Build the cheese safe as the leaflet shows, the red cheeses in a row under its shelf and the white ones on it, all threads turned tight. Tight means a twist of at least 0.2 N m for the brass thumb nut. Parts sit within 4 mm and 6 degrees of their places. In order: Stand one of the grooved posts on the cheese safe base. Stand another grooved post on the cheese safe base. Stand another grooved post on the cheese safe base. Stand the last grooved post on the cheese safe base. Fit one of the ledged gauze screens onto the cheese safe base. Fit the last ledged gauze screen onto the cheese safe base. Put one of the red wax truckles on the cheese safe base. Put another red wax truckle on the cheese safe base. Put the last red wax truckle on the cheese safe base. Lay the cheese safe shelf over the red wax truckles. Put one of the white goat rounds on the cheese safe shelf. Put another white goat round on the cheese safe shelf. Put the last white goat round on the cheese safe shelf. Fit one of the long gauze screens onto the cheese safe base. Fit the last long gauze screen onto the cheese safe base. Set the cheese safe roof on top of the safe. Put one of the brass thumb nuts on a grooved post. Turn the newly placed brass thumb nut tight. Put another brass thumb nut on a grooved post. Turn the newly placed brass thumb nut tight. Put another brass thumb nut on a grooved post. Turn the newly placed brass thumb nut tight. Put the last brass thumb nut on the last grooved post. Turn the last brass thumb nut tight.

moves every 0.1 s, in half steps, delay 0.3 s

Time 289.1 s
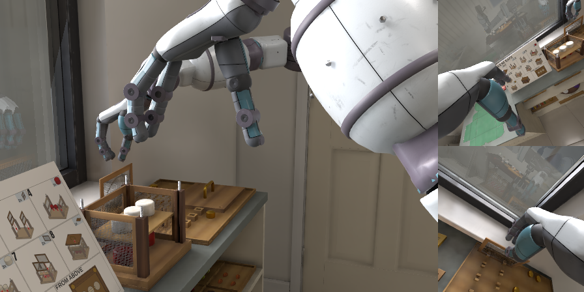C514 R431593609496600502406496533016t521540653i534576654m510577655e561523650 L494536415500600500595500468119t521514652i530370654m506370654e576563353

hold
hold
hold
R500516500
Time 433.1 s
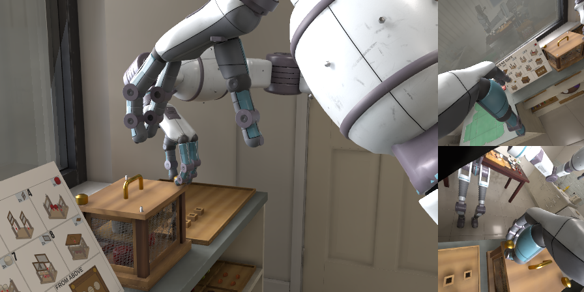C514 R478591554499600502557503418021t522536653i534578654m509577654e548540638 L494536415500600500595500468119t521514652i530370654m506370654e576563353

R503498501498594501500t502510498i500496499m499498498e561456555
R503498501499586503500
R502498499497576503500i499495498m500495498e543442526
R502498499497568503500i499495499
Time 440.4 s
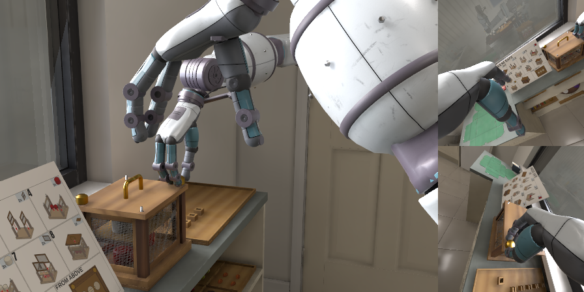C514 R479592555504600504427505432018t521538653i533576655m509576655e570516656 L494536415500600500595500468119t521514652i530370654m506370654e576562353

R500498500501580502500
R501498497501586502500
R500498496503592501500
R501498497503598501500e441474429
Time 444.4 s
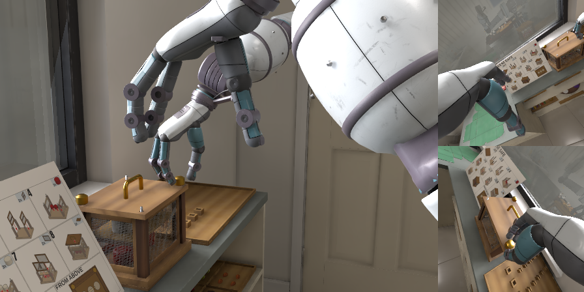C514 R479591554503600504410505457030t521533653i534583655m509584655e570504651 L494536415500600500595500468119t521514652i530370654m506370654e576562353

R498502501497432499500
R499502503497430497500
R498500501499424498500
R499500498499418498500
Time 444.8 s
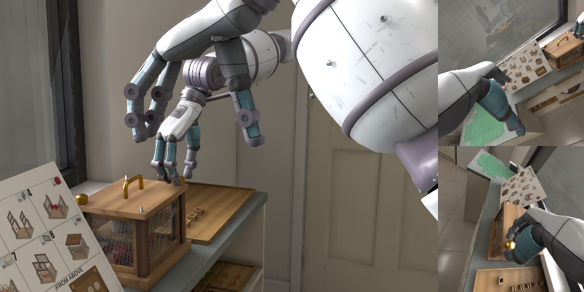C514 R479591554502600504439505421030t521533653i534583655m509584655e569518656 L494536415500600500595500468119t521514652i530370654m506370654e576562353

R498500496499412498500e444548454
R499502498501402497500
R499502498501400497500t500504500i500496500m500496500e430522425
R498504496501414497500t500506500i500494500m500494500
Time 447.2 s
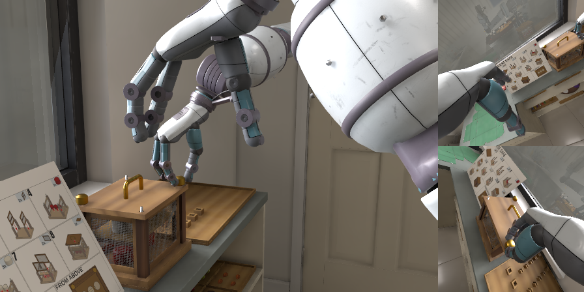C514 R479592555504600502405505468017t521539653i534577655m509576654e569512654 L494536415500600500595500468119t521514652i530370654m506370654e576562353

R499500498502598499500e444464421
R498500496503604501500
R498498496504608500500t503509498e436480405
R499498498504610498500e437490403
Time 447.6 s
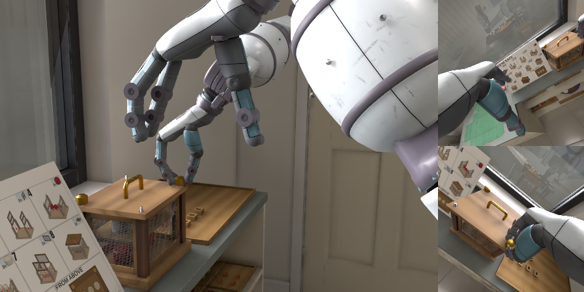C514 R479592554505600499404505529017t521539653i534577655m509576654e563507645 L494536415500600499595500468119t521514652i530370654m506370654e576562353

R499498498504610498500e441502408
R499498498504610498500e448514420
R499498498503604497500e456510425
R499500498503588497500e474478426
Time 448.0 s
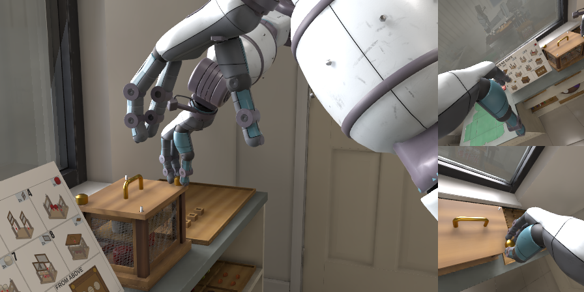C514 R479592554502600496462504593017t521539653i534577655m509576654e547504623 L494536415500600500595500468119t521514652i530370654m506370654e576562353

R499498498502566499500t502506499i499496499m500498499e486468439
R501496497502536499500t500501500i500499500m500499500
R502496499t500499500i500501500m500501500
hold
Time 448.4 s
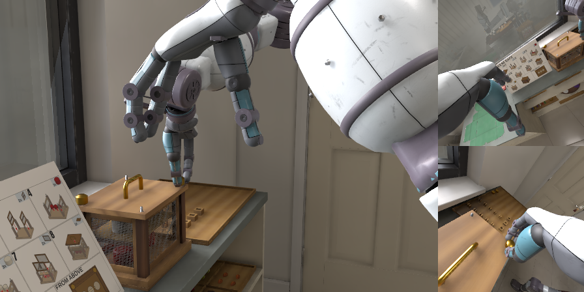C514 R478592554500600497521503598017t521539653i534577655m509576654e542503612 L494536415500600499595500468119t521514652i530370654m506370654e576562353

Rt500499500i500501500m500501500
R500498500i500501500m500501500
Rt500496500i500504500m500504500
R500500500500502500500t501495500i500505500m500506500
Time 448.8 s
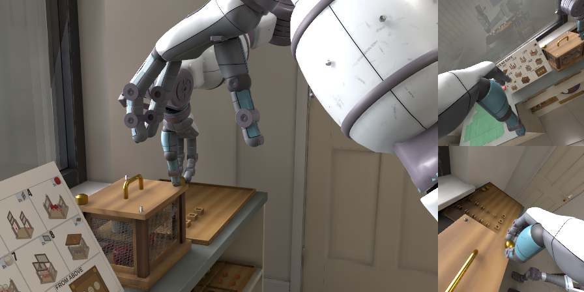C514 R479591554501600497530503595020t521537653i534578655m509577654e541501609 L494536415500600500595500468119t521514652i530370654m506370654e576562353

R500500500t500496500i499504500
R500500500500500500500
R500500500500494500500
R500498500500472500500
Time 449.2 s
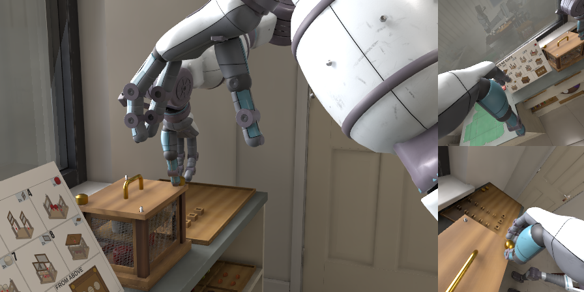C514 R479591554501600497531503595030t521533653i534583655m509582654e541501608 L494536415500600500595500468119t521514652i530370654m506370654e576562353

R500496500500446500500e517482521
R501496502500420500500
R503498501500400500500e539478558
R501500502499392503500e548478571
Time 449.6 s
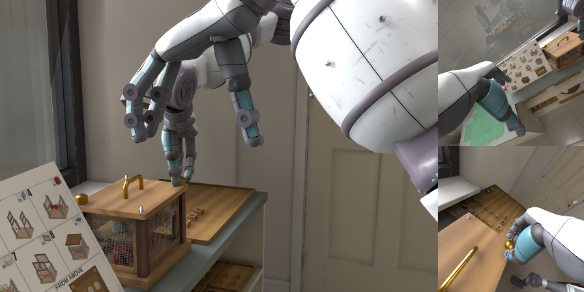C514 R478591554501600497517503598030t521532653i534583655m509583655e542501609 L494536415500600500595500468119t521514652i530370654m506370654e576562353

R501500502499392503500
R503500501498392501500e557504593
R501500502498392501500
R501498502496396502500e563524595
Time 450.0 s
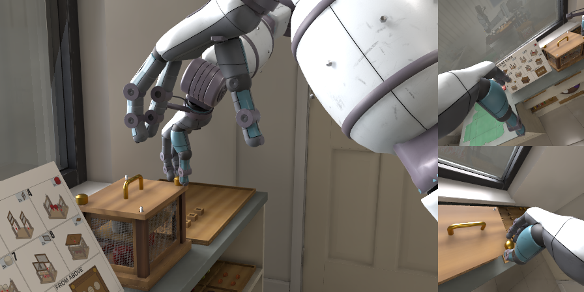C514 R478591554503600499439503579030t521532653i534583655m509583655e552496624 L494536415500600500595500468119t521514652i530370654m506370654e576562353

R501500502496400500500
R501498502496408502500e551524568
R499500503496420502500e541514548
R498500501496428500500
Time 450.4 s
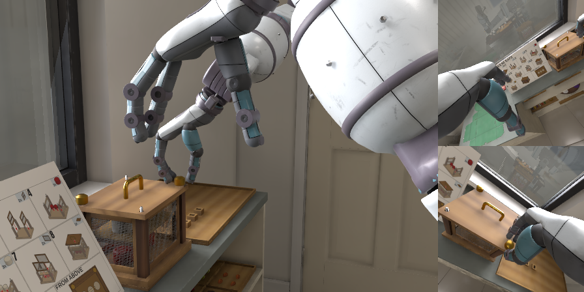C514 R479591554505600502401505514031t521532653i534583655m509583655e564500643 L494536415500600500595500468119t521514652i530370654m506370654e576562353

R498500501497432499500
R498500501497436499500e512538530
R498500501497438499500
R498500501497436499500e495586530
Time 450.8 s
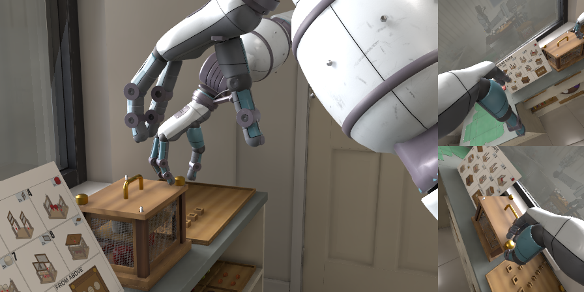C514 R479591554504600503406505465031t521532653i534583655m509583655e569503650 L494536415500600500595500468119t521514652i530370654m506370654e576562353

R498500501497434499500e485614526
R499504503497432499500
R498504501497428499500
R497500499499422498500e460558475
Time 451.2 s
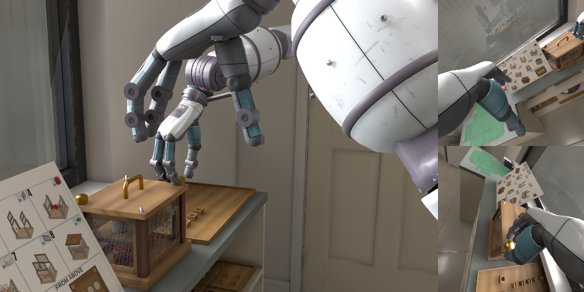C514 R479591554503600504433505426031t521532653i534583655m509583655e570515655 L494536415500600500595500468119t521514652i530370654m506370654e576562353

R499502498501416497500
R498500496501408497500e439542445
R499502498500398496500t500503500i500498500m500499500e433530430
R499502498498404496500t500506500i500495500m500496500
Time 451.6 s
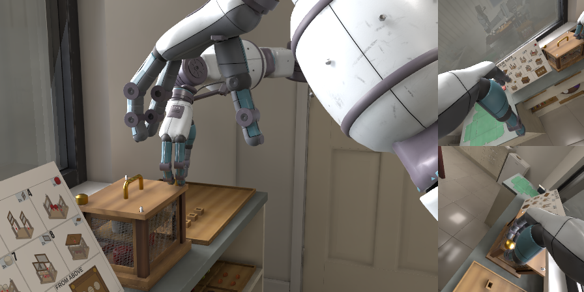C514 R479591555500600504491504400031t521532653i534583655m509583655e561535653 L494536415500600500595500468119t521514652i530370654m506370654e576562353

R498506496501420497500t500507500i500494500m500495500e444510432
R501506497501450497500t500506500i500494500m500495500
Rt500505500i500493500m500495500
R501500502502516499500t500500499i500499500m501495500
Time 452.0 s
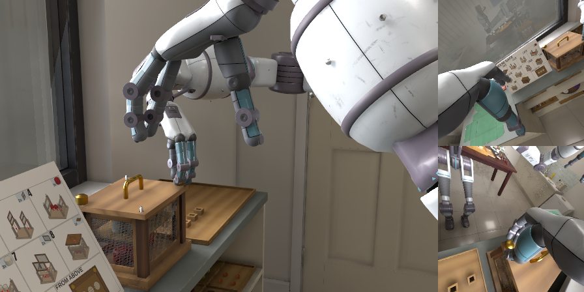C514 R478592554498600502556503417022t521537653i534579655m509580655e549540639 L494536415500600500595500468119t521514652i530370654m506370654e576562353

R501502502502546499500t500500499i500500499m501495500
R501502502502574499500t501506498i499496498m500499499e547488557
R501502502500596500500t501511498i499494499m499499499
R501498502498602501500t502514497i499492499m499498498e567468570
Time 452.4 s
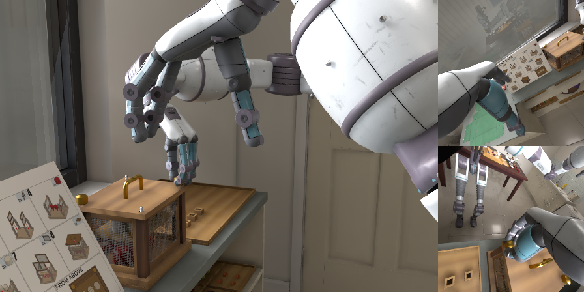C514 R478592554499600503550503413020t521536653i534577655m509576655e550540640 L494536415500600500595500468119t521514652i530370654m506370654e576562353

R503498501498594501500m500497498
R502498499498586501500t503511498m500496498e554446543
R502498499498578501500i499492497
R500498500499572503500e535436516
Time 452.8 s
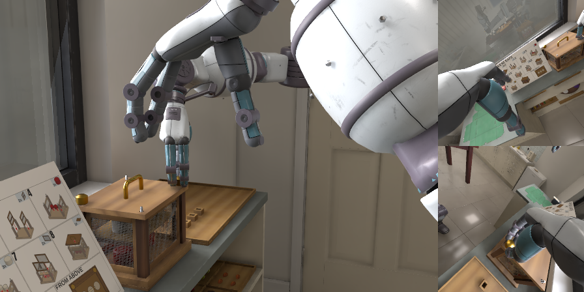C514 R478592555502600505490505401017t520539653i534577656m509576655e559536651 L494536415500600500595500468119t521514652i530370654m506370654e576562353

R502500499499570503500
R502498499499568503500
R502498499499566503500t505511497i498493498
R499498498501566502500
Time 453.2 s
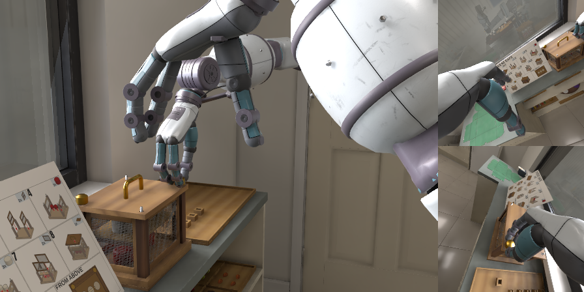C514 R479592555504600504433505426016t519539654i535576655m509576654e569521656 L494536415500600500595500468119t521514652i530370654m506370654e576562353

R499498498500570500500
R499498498501574502500
R499500498501576502500
R499500498503584501500e460472449
